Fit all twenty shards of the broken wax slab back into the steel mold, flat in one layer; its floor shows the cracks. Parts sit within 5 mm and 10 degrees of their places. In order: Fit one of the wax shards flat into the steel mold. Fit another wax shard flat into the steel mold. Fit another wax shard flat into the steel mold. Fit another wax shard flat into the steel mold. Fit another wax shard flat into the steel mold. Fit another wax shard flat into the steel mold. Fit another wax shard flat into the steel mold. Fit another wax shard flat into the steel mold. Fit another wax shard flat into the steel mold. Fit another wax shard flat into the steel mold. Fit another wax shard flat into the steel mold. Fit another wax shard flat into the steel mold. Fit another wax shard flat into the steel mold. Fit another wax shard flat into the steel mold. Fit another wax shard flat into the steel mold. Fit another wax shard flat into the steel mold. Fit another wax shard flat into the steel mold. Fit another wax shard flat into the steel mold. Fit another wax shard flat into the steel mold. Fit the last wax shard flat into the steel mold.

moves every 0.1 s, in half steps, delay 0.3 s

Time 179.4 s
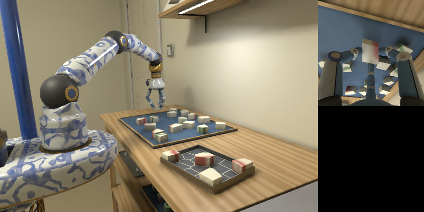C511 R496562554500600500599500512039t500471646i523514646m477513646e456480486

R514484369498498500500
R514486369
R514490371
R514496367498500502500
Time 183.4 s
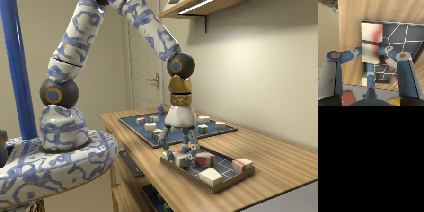C511 R512570399498600501599502513039t500470646i523513647m477513646e461448421

hold
Rt500505499i495494498m502499500
Rt500502500i498498500m501500500
Rt500499500i501500500m499500500
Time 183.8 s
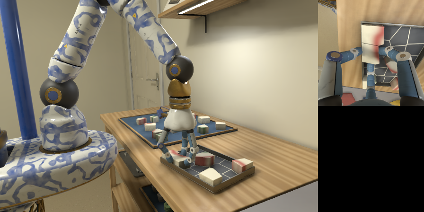C511 R512572400498600501599502513039t500471646i523513647m477513646e462449421

Rt500499500i501501500m499501500
Rt500498500i501501500m498501500
Rt500498500i501501500m498501500
hold
Rt500500499
Rt500501500i503501500m498502500
R500496500m498502500
R500490500t500500501m498502500
R500472500
R500460500t500499500
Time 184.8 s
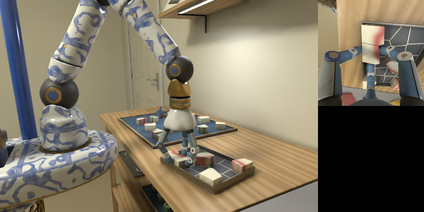C511 R512572399498600501599502513046t500468646i527515647m473515646e462449421

R500470502
R500488500i500501499
hold
hold
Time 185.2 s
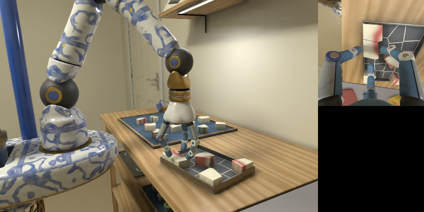C511 R512566399499600501599501513049t500468647i528516647m472516646e458447421

R493498522500498500500t500502500i498499500m502499500
R487496547500496500500t500501500
R477492577500492500500t500505499i494496499m506497499
R468490600500490500500t500503500i498498500m502499500
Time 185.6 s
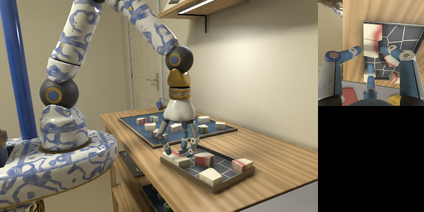C511 R512565400498600501599502513049t500467646i528517646m472516646e458447421

R463490614500488500500t500503499i497498499m503498499
R461490620500488500500t500500501i501500501m499500501
R461494622502488500500t500501500i497499500m502498500
R461496620502488500500t500500501i501501501m499501501
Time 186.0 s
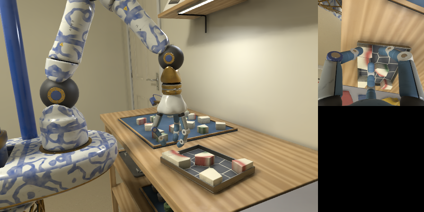C511 R506563417499600501598501519040t500471646i524514646m476514646e451444425

R463498618502486500500
R463500620502486502500
R463500620502488502500
R463500622500488500500
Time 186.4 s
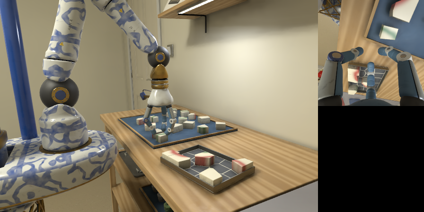C511 R498562442499600500596501528039t500472647i524514646m476514646e443441429

R463500622500488500500
R463500620502488500500
R463500620502486500500
R463502620502486500500
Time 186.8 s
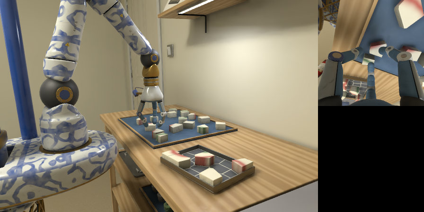C511 R490562467499600499593501537041t500472647i525514647m475514647e441442436

R463508620502488500500
R463512620502488500500
R463514616502488500500
R466512608502488500500
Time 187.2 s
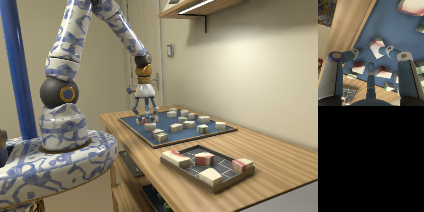C511 R482563491500600499589501545041t500472647i525514647m475514647e442444445

R475510585502492500500
R485508557502494500500
R492504528
hold
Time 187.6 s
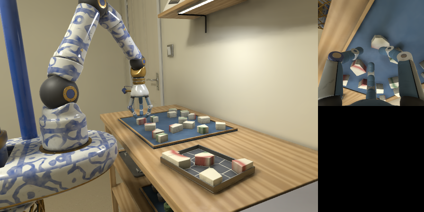C511 R475565512500600499586501552041t500472647i525514647m475514647e444450458

R500500500
hold
hold
hold
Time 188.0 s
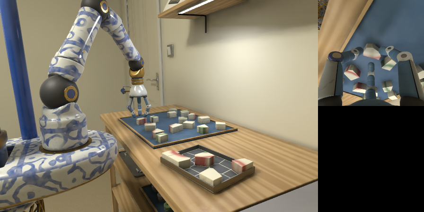C511 R473566519500600499584501554041t500472647i525514647m475514647e445453462

R500504498
R500510498
R500520498
R500526498
R500520498
hold
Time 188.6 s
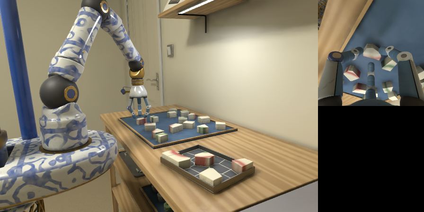C511 R473567519500600500584501554041t500472647i525514647m475514647e445453463

hold
hold
Rt500503500i497498500m503498500
Rt500506500i495497500m504497500
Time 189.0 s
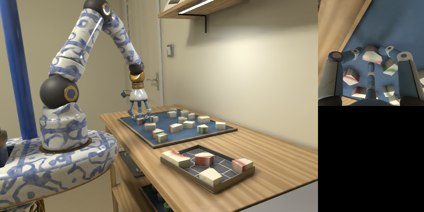C511 R473571519500600500584501554041t500472647i525514647m475514647e446454464

Rm505497500
Rt500506500i495497500m505497500
Rt500501499i498499499m501499499
Rt500504498i494497497m505497497
Rt500507497i491495496m509495496
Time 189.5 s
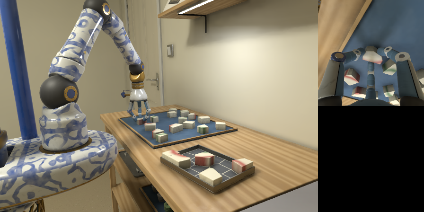C511 R473571519500600500584501554032t500476647i521512647m478512647e446454464

hold
R500498500
R500488500
R500474500
R498458500
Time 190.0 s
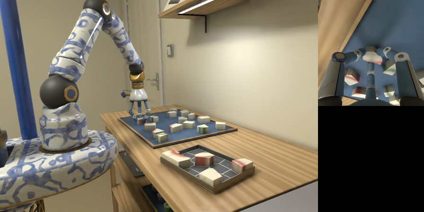C511 R473571519500600500584501554029t500478646i520511646m480511646e446454464

R500450496
R507460478502508500500
R519476455500518500500
R533482422500532500500
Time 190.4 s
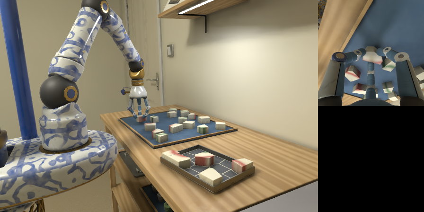C511 R473566519500600500584500554029t500478646i520511646m480512646e444452462

R540478398500540500500
R545478380500546502500
R547482377500550502500
R549490375498550500500
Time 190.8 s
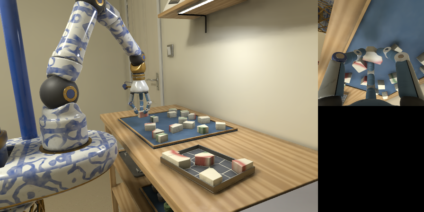C511 R476560510500600500590500543029t500478646i520511646m480512646e442448454

R549494375498550500500
R547498375498550500500
R549500375498550500500
R549502375498550500500
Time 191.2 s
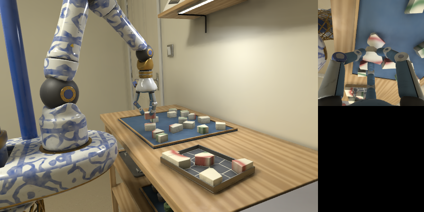C511 R486556485500600501599500510029t500478646i520511646m480512646e439443441

R549500375498550502500
R550500373498550500500
R549500375498550500500
R549504375498550500500
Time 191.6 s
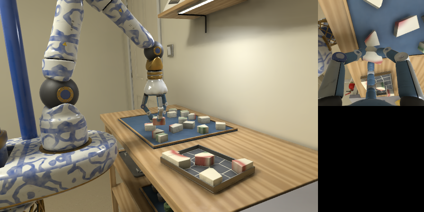C511 R496556459500600501597501474029t500478646i520511646m480512646e439441433

R549510375498550500500
R547512381498548500500
R543512388496544500500
R535508412496534500500e544516501
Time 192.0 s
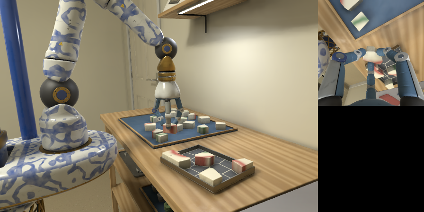C511 R505556437499600502584502445029t500478646i520511646m480512646e444442430

R524504441498524500500
R512502471
R505502488498504498500
hold
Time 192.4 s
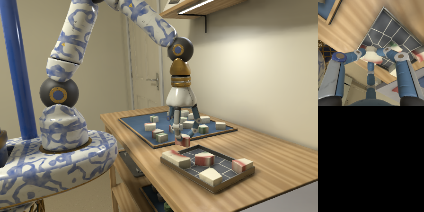C511 R515559411499600501559502420029t500478646i520511646m480512646e454445428

hold
R502510500500500502500
R502520500500500504500
R502522500500500504500
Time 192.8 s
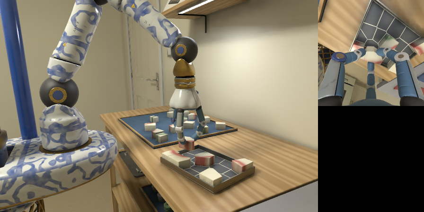C511 R517559407500600501555501416029t500478646i520511646m480512646e456446428

R500516500
R500508500
hold
hold
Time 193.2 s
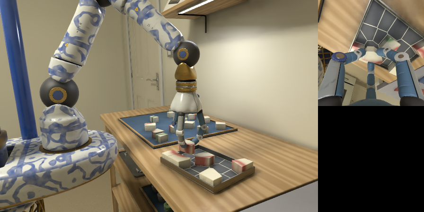C511 R517562407497600501555502416029t500478646i520511646m480512646e459448429

R500500500
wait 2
R498502502500498498500
R498506502
R498510500
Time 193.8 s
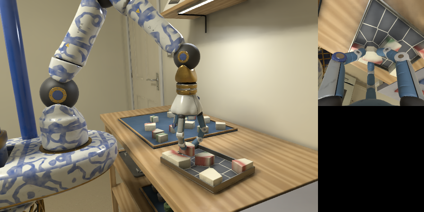C511 R517563407497600501555502416029t500478646i520511646m480512646e460448429

R500514500
R500516500
R498514502
R498512500
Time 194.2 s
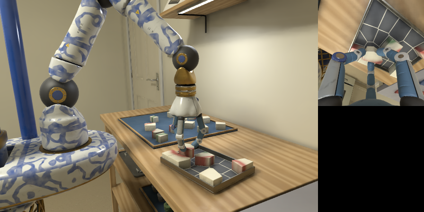C511 R517565407498600501556501417029t500478646i520511646m480512646e460448429

hold
R500502500
R500500500
Ri491496497m509496497
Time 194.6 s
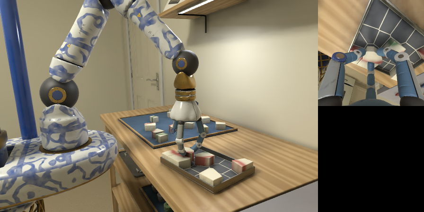C511 R517568408498600501556502417029t500478646i520511646m480512646e462449429

Rt500504498i493497497m507497497
Rt500501499i498499499m502499499
Rt500499500i501500500m499500500
Rt500499500
Rt500498500i501501500m499501500
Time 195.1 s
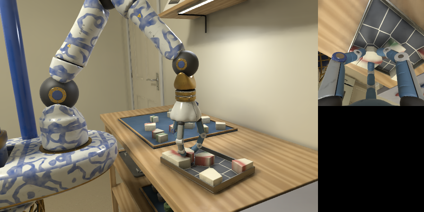C511 R517568408498600501556501417030t500478646i520512647m480512646e462449429

Rt500498500i502501500m498501500
Rt500497500i502502500m498502500
Ri502501500m499501500
Rt500498500
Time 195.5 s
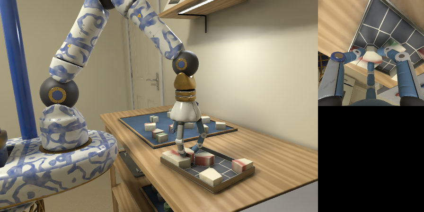C511 R517568408498600501556501417033t500476646i522512647m478513647e462449429

R500496500
R500492500
R500484500
R500480500
R500486500
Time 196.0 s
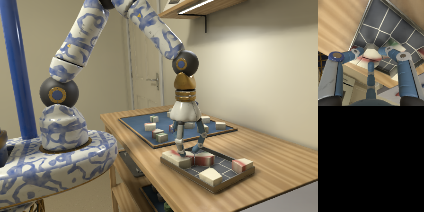C511 R517568408498600501556501417038t500473646i524514647m477514647e462449429

R500494500
hold
hold
R503498522500504500500t500497500i502502500m497501500
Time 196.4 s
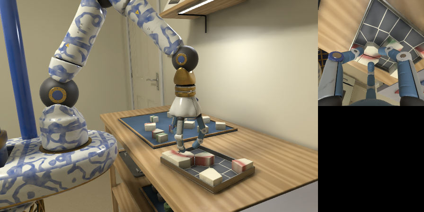C511 R517565408498600501556501417038t500473646i524514647m477514647e460448429

R509494549498508500500t500495500i504503500m496502500
R513490581498512500500i504502500m496502500
R518488603500516500500
R519490617500520500500
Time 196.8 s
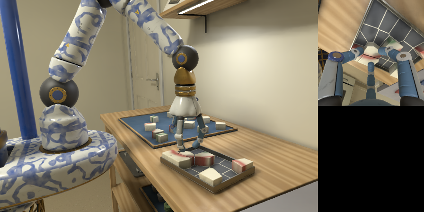C511 R517565409498600501555501416039t500472646i524514647m476514647e460448429

R521492623500522500500
R521496625502522498500
R521498623502520498500
R521500623500520498500
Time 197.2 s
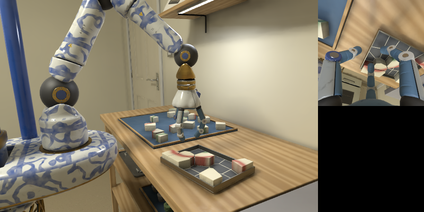C511 R520562429498600500545500411048t500468646i528516647m472516647e458448437

R521500623500520500500
R521502623502520498500
R523506622502520498500
R521512619502520498500
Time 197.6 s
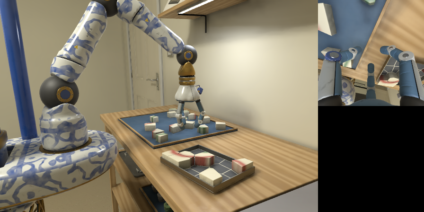C511 R524562455499600499531500405048t500468646i528516647m472516647e459452449

R517518611502518498500
R513516587502514498500
R509510557500510498500
R506504528
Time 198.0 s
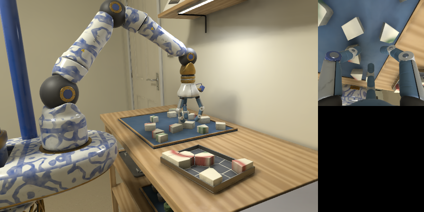C511 R529563480499600499516499401048t500468646i528516647m472516647e461460461

hold
R500500498502500500500
hold
hold
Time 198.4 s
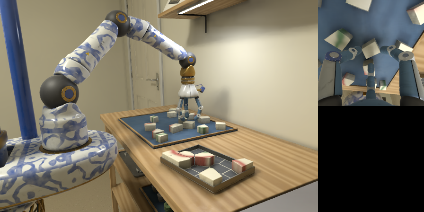C511 R531566493499600499509499400048t500468646i528516647m472516647e463466468

R504506500
R508514498
R508524498
R504530500
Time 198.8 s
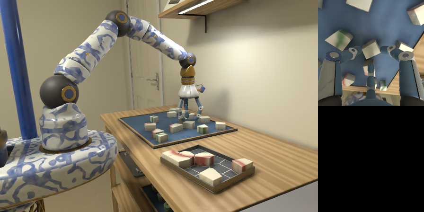C511 R531566494499600500508500400048t500468646i528516647m472516647e463466468

R500522500
hold
hold
hold
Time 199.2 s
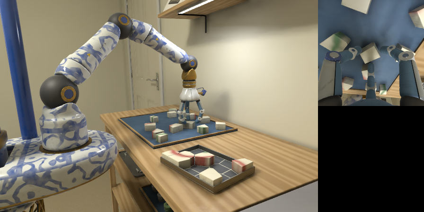C511 R532570494499600500509500400048t500468646i528516647m472516647e465468469

Rt500503500i497498500m503499500
Rt500505500i495497500m505497500
hold
Rt500505500i495497500m505497500
Rt500500501i495497500m501500500
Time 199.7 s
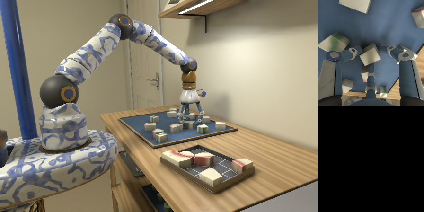C511 R532572494499600500509500400048t500468646i528516647m472516647e465469469

Rt500499500i495497500
Rt500504498i496498498m505497498
Rt500508497i494497497m509494496
R500498500i493496496m510494496
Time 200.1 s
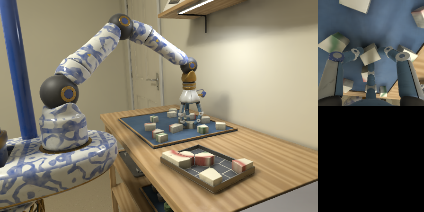C511 R532572494499600500509500400038t500472647i522513647m476514647e465468469

R500488500t500507498
R500474500
R500458500
R500450496i494497498m508493497
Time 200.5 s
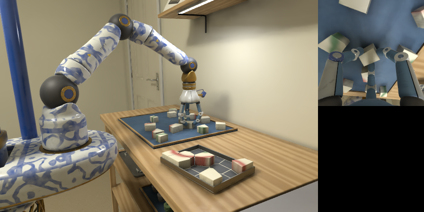C511 R532572494499600500508500400034t500473646i519511646m478514646e465469469

R495458478500504502500
R493476451500508502500
R489480417500512500500
R485476389500516500500
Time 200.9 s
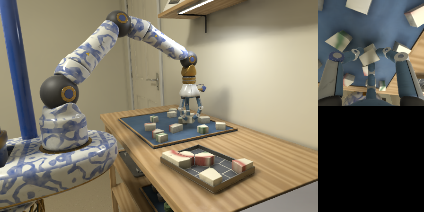C511 R532565494500600500509500400033t500473646i519511646m478514646e463465467

R481476375500520500500
R484484369500520502500
R482492369500520502500
R482496369498520500500
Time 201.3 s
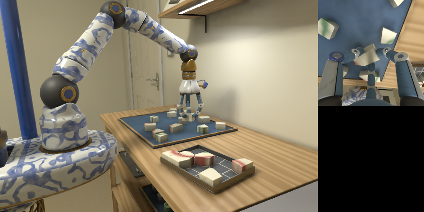C511 R530559478500600500500500400033t500473646i519511646m478514647e460458460

R482498369498520500500
R482500369498520502500
R482500369498520502500
R482500369498518502500
